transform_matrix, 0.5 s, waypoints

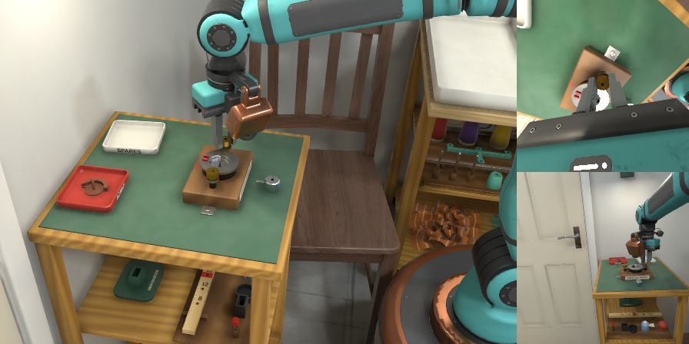R 667 -38 907, 0 0 -100, -83 -56 0, 20. Camera 592 865 1523, 1 -79 -61, -100 -4 3
matrix: 0.559 -0.829 0.004 0.667 -0.829 -0.559 -0.001 -0.038 0.003 -0.003 -1.000 0.907; gripper: 0.020

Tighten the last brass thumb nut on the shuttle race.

matrix: -0.559 -0.829 -0.001 0.666 -0.829 0.559 -0.004 -0.038 0.003 -0.001 -1.000 0.906; gripper: 0.000
